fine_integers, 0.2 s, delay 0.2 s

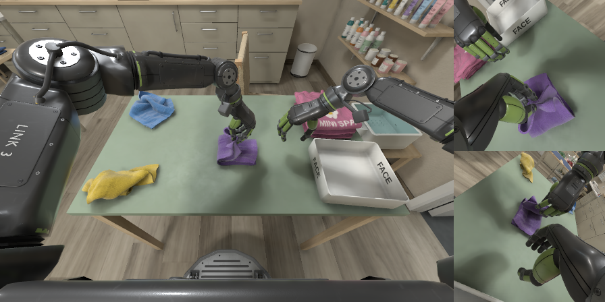R 488 -226 94, 0 -1 -100, 9 100 -1, 46, tips 15 16 124, 21 78 125, 4 78 125, -13 78 122, -28 80 110. L 495 -32 85, 0 29 -96, 1 96 29, 0, tips 16 -42 123, 27 -55 126, 5 -55 125, -12 -49 122, -27 -51 110. Base. Head 0 52. Camera 99 -2 521, 61 0 -79, 0 -100 0
48841,-22586,9355,-1467,-31362,168,4645,1452,1623,12397,2126,7753,12529,380,7784,12530,-1263,7814,12177,-2755,8014,10955,49507,-3187,8516,-162,-31035,-4654,0,1643,-4248,12300,2659,-5451,12572,465,-5470,12451,-1237,-4883,12167,-2736,-5052,10952,0,0,0,-15,9062

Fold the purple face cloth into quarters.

48838,-22547,9367,-1464,-31366,167,4629,1462,1632,12397,2120,7709,12530,383,7794,12528,-1259,7767,12179,-2748,7972,10952,49477,-6066,6211,-210,-30865,-5867,0,1947,-7052,10774,1966,-3648,11712,478,-4620,12050,-1237,-4875,12168,-2726,-5044,10952,1,1,0,-19,9062
